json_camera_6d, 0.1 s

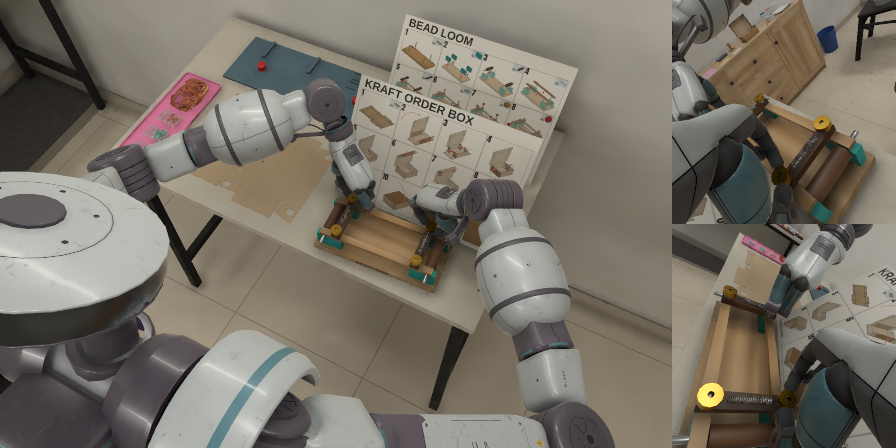R 216 11 1377, 6 53 85, -62 -65 45, 9, tips 24 38 133, 26 81 135, 9 54 83. L 42 -56 1428, 4 53 85, -63 -65 43, 10, tips 24 -38 133, 26 -81 135, 9 -54 83. Base. Camera 2068, -5 -53 -85
{"right": {"position": [0.216, 0.011, 1.377], "rotation": [-0.783, 0.550, -0.291, -0.619, -0.646, 0.446], "gripper": 0.009, "thumb": [0.024, 0.038, 0.133], "index": [0.026, 0.081, 0.135], "middle": [0.009, 0.054, 0.083]}, "left": {"position": [0.042, -0.056, 1.428], "rotation": [-0.776, 0.552, -0.304, -0.629, -0.646, 0.433], "gripper": 0.010, "thumb": [0.024, -0.038, 0.133], "index": [0.026, -0.081, 0.135], "middle": [0.009, -0.054, 0.083]}, "base": [0.000, 0.000, 0.000]}

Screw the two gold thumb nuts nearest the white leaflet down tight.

{"right": {"position": [0.215, 0.010, 1.377], "rotation": [-0.471, 0.764, -0.441, -0.880, -0.375, 0.291], "gripper": 0.010, "thumb": [0.024, 0.037, 0.133], "index": [0.026, 0.080, 0.135], "middle": [0.009, 0.054, 0.083]}, "left": {"position": [0.039, -0.058, 1.429], "rotation": [-0.469, 0.760, -0.450, -0.882, -0.379, 0.280], "gripper": 0.009, "thumb": [0.024, -0.038, 0.132], "index": [0.026, -0.080, 0.135], "middle": [0.009, -0.054, 0.083]}, "base": [0.000, 0.000, 0.000]}
